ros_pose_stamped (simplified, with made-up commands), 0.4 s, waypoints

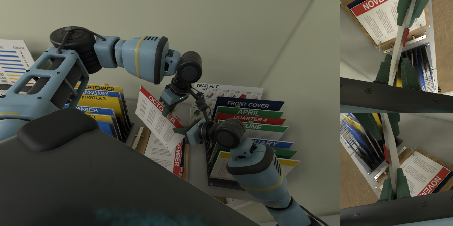R 384 166 278, 8 83 -55, 96 -20 -17, 5. L 406 226 330, -9 32 -94, -96 22 17, 21. Base. Head 30 45. Camera 103 41 681, 61 35 -71, 50 -87 0
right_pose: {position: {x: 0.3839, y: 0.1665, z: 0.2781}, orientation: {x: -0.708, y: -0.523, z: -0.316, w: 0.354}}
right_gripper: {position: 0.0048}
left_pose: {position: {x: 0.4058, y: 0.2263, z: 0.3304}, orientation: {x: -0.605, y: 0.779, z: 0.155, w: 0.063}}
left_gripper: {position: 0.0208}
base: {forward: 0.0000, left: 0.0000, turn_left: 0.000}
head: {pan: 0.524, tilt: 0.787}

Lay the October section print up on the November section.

right_pose: {position: {x: 0.3767, y: 0.1643, z: 0.2530}, orientation: {x: -0.718, y: -0.490, z: -0.311, w: 0.384}}
right_gripper: {position: 0.0002}
left_pose: {position: {x: 0.4071, y: 0.2252, z: 0.3647}, orientation: {x: -0.629, y: 0.759, z: 0.155, w: 0.066}}
